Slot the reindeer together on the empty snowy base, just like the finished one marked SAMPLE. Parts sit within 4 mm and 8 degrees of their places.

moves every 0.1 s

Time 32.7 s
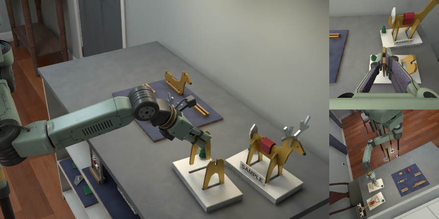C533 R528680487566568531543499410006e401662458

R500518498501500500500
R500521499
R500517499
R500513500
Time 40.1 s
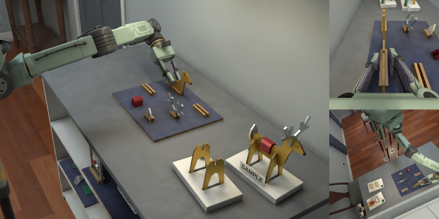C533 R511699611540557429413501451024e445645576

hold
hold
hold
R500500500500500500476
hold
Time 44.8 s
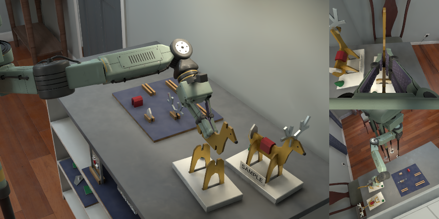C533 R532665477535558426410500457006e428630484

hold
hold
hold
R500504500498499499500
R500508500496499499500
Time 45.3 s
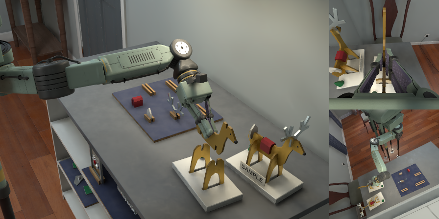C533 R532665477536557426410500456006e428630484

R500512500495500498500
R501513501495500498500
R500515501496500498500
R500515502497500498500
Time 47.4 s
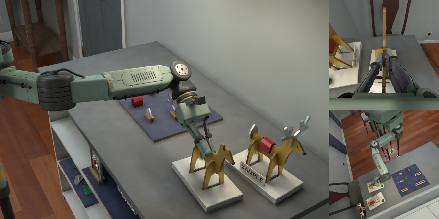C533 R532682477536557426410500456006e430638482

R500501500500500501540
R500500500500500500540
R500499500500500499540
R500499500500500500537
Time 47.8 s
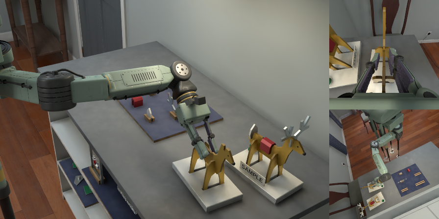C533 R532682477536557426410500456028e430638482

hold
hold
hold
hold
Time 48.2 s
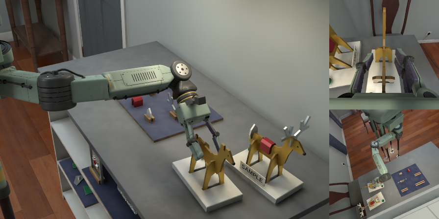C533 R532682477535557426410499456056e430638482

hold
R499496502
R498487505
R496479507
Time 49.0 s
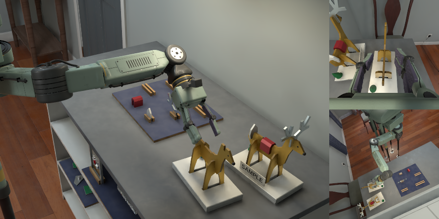C533 R529671482540557428413499451057e427632482

R488492521502485501500
R483495529502482502500e479504478
R479497534502481501500e480507479
R477500538502481501500e480504482
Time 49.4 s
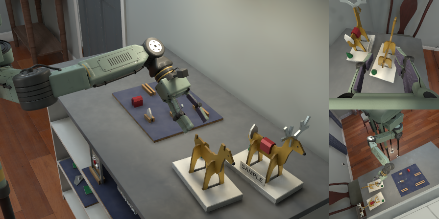C533 R521669495556560442428500431057e419632474

R475501541501482502500e482500486
R473502545501481502500e484500489
R472504546502481502500
R471506547502481502500
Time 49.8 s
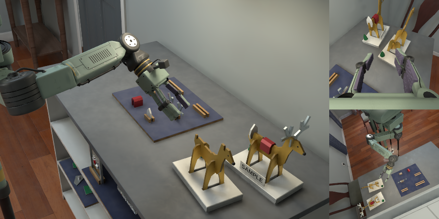C533 R510669513568562460449500414057e411632469

R472506547501482502500
R472508548501482503500
R472508548501482503500
R471509547501482502500
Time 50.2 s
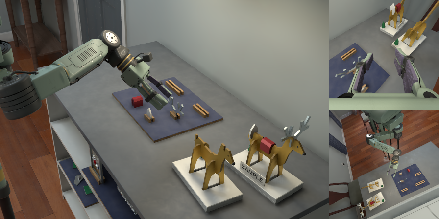C533 R498672533574564479473499404057e409633467

R471510547501482502500e501503499
R472512546501482503500e504504501
R472513547501481503500e506505502
R473514546501481503500
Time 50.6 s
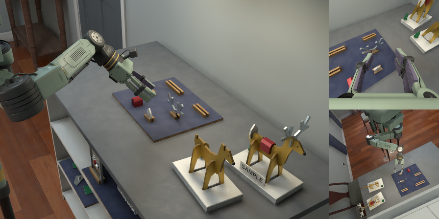C533 R486677552575566499499500400057e411635467

R474514546501481502500
R475516544500481502500
R477518540500482502500
R480520537500481503500
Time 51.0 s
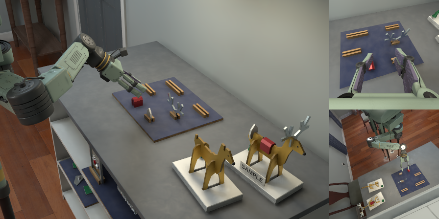C533 R475684570571568518525500403057e416639469

R484522531500482503500e508512503
R488520524500484502500
R492518516500487501500
R497513509500491501500
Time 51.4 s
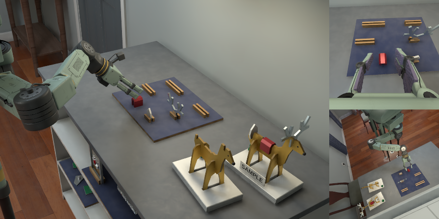C533 R471692579564570532545500411057e418644470

R499510504500494501500
R500506501
R501503500500498500500
R501501500
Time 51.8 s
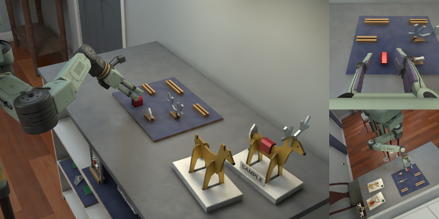C533 R471694579562571535549500413057e418646469

hold
hold
R503510501500500500488
R507519502
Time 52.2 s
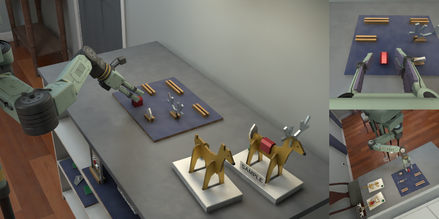C533 R472697580562571535549500413054e418647469

R507522503
R506519503
R504513502499500500500
R502507500
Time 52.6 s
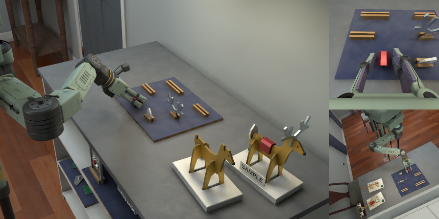C533 R474704581562571534549499413045e421652471

hold
R500501500
hold
hold
R500500500500500500460
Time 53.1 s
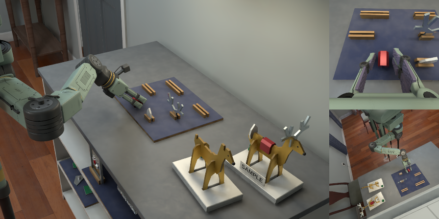C533 R474704581562571534549499413045e422653471

R500499500500500500460
R500500500500500500460
R500500500500500500460
hold
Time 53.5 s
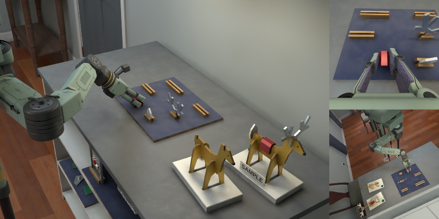C533 R474704581562571534549499413026e422653471

hold
hold
hold
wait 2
R500498500
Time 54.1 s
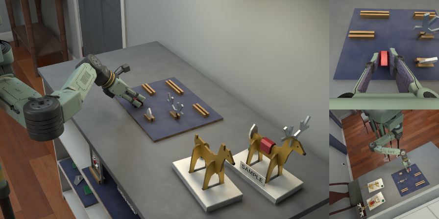C533 R474704580562571534549499413025e422653471

R500490500e498489499
R500481499500501500500
R502474496500506500500
R505472491500511500500
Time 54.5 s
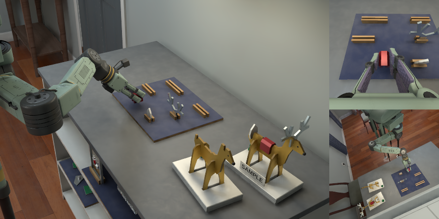C533 R475697580563571532546500411025e421647471

R511470482500515500500
R516469473500518500500
R520471465500519500500e489480496
R523474459500519500500e486481495
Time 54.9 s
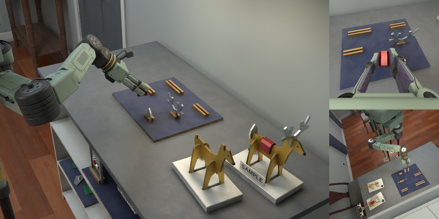C533 R481685570568571517524500403025e419639471

R524478456500518500500
R525479454500519499500
R525481454500518499500
R526483453500518500500
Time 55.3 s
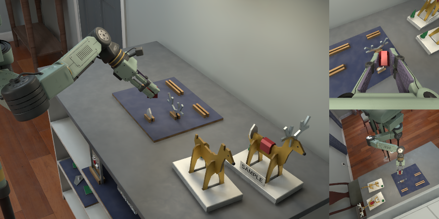C533 R491676551571571499498500400025e413635468

R526485454499517500500
R526486453499517500500
R526487453500517499500
R526488452500518499500
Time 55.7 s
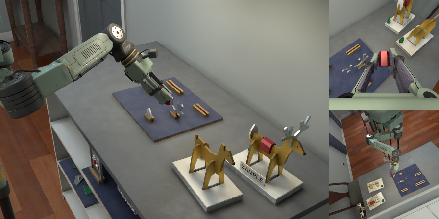C533 R502670531568571481473500404025e410633468

R526490453499517500500e501491504
R526490453499517500500
R526491452499518499500
R526492452500518499500
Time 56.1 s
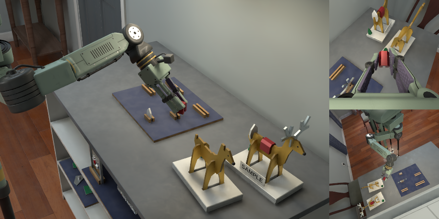C533 R513666512561571465450500413025e412630470

R526493452500519499500
R526494453500519500500
R524496456499519500500
R523498459499518500500
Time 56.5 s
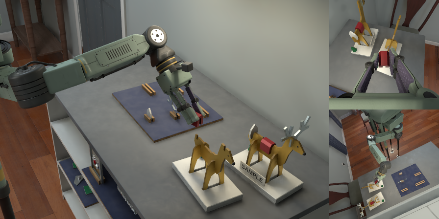C533 R524664492549572450429500430025e418630474

R520501464499518499500
R516503470499517499500
R511504480499514499500
R507504488499511500500
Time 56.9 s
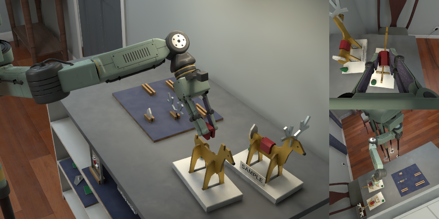C533 R531664479536571439414500449025e426631481

R503504496499507500500
R502503499500504500500
R500502500500502500500
R500502500500501500500
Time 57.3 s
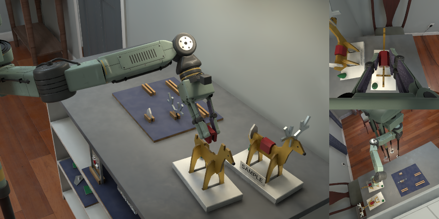C533 R531666478531571437410500456025e429632484

hold
hold
hold
R501509500500501499500
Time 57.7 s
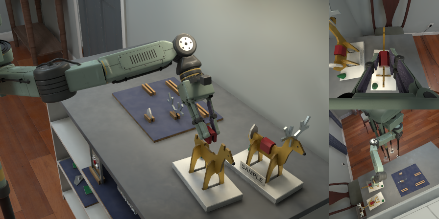C533 R531666478531571436410500456025e429632484

R501518500
R501521500
R500517499
R500513499
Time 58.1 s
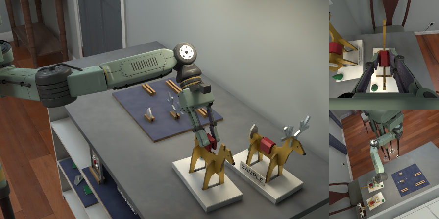C533 R532673478531570436410500457025e429635483

R500513500
R500513501
R500513500
R500511500
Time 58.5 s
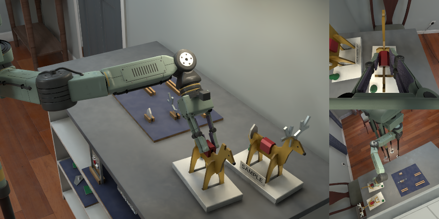C533 R532679478531570436410500457025e430638482

R500509500
R500506500
R500505500
hold
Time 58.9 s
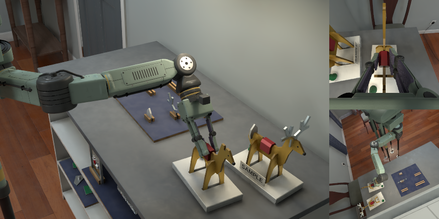C533 R532681478531570436410501457025e430639482

hold
hold
R500503499500500501517
hold
R500501500500500500500
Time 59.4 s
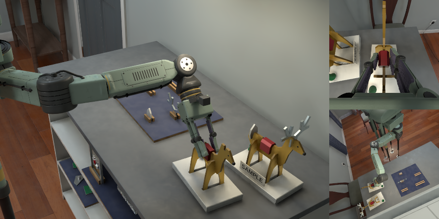C533 R532682477530571436410500457033e430639482

hold
R500499500
hold
R499495501
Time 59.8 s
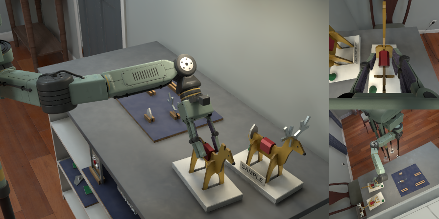C533 R532682477531571436410500457042e430639482

R498486504
R497478507
R496475508
R492476516499500500500
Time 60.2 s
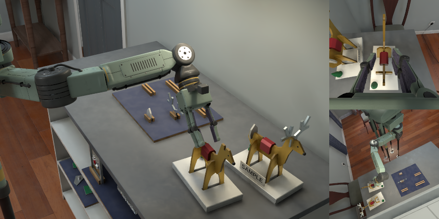C533 R530673480531570436410500457043e429635483

R485482528498499499500
R479489540497499499500
R475495546498499499500
R473499549498499499500
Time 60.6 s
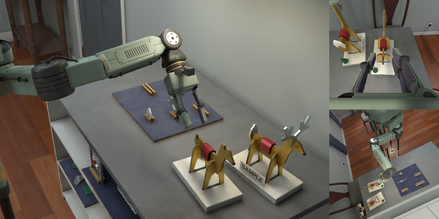C533 R521669497534568434411501455043e428631484

R472502550498500499500
R472504549498500500500
R472505551498499500500
R472507550498500499500
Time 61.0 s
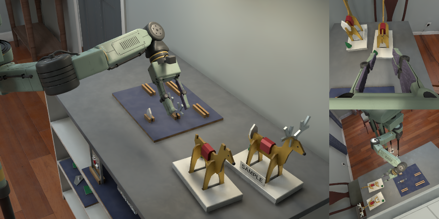C533 R509670518535565433411500454043e430628488

R473508550498500499500e513493522
R473510549498500500500e512488526
R472511549498499500500e514491529
R473512549e515493531
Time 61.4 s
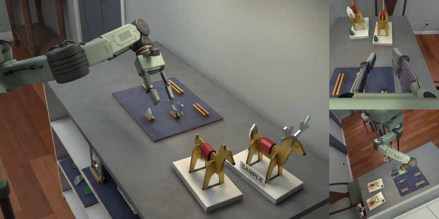C533 R498674538537562431412500453043e435625498

R473515549499499499500e514490536
R474517547498500499500e513489540
R475521545498499499500e513493541
R479522537498499500500e512498536
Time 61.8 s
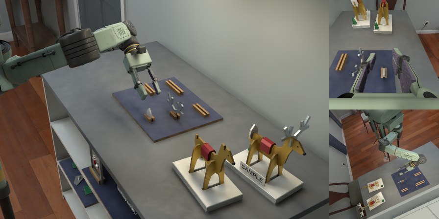C533 R487682557539559430413501451042e441621513

R485523527498499500500e511504528
R491521516e508506518
R496516507500500500500e505506509
R499510502e503506503
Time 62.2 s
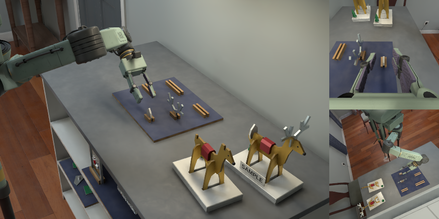C533 R484689562540558429413500451042e444623522

R500506500
R501503500500500500500
hold
R500500500
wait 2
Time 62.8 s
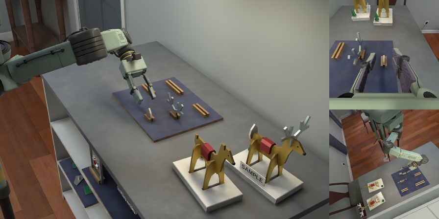C533 R484690562540558429413500451043e445624522

R502510496500500500482
R504519492
R505523490
R504519493
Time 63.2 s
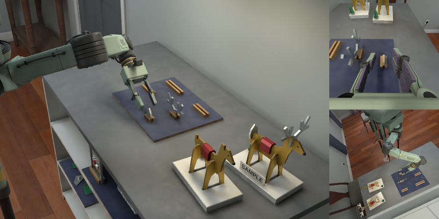C533 R485696560540558428413500451042e446627521

R502513495
R501508497
R501503499
hold
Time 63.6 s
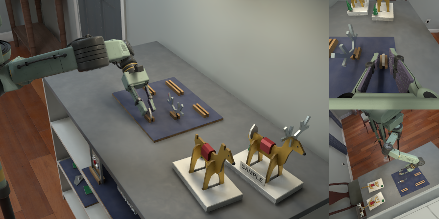C533 R486700558540558428413500451025e447629521

hold
hold
R500500500500500500476
hold
hold
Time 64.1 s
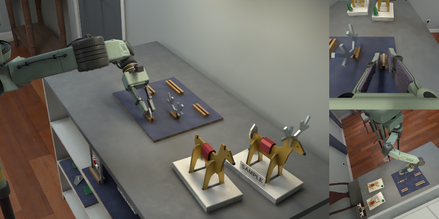C533 R486700558540558429413500451017e447629521

hold
hold
hold
hold
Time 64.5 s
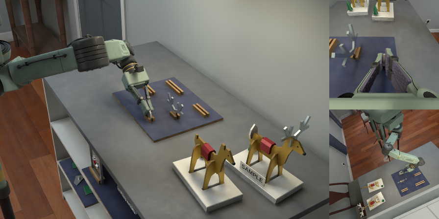C533 R486700558540558429413500451005e447629521

hold
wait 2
R500494500
R500485500
R501474500500499500500
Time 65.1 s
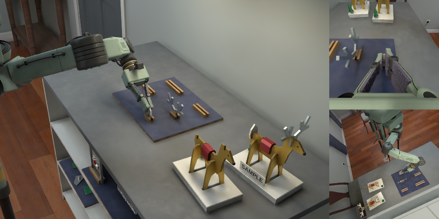C533 R486696558540558429413500451005e446628520

R502465500500497500500
R507458501500493500500
R513456502500488500500
R516462503500486500500e486482486
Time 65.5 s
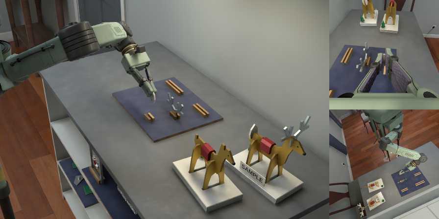C533 R490679559548558434419500441005e440618517

R515474502499488499500e493497484
R511485501499491499500e498506484
R507492500499493500500e501510489
R504495501500496500500e502508492
